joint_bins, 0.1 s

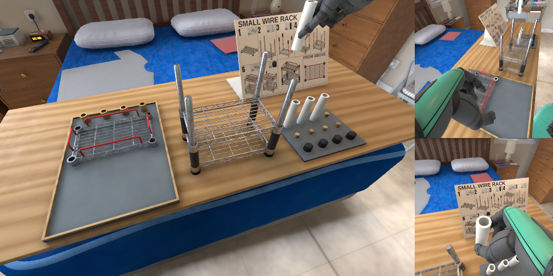R joints 76 28 -28 75 52 -82 44, 687 -174 510, 10 53 -84, 98 -18 0, 10, tips 15 29 124, 15 64 126, 7 44 65, -10 42 57, -22 41 52. L joints 14 69 35 94 108 -104 -5, 383 434 500, -20 -43 -88, -91 42 0, 27, tips 15 -17 124, 15 -76 125, 7 -44 74, -10 -40 66, -21 -40 59. Torso joints 231. Base. Head 6 39. Camera 145 9 682, 68 8 -73, 10 -100 -1

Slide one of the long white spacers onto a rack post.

129 126 127 131 127 126 132 0 128 128 128 128 128 128 128 128 128 128 128 128 128 128 128 128 128 128 128 128 128 128 73 128 128 128 128 128 128 128 128 128 128 128 128 128 128 128 128 128 128 128 128 128
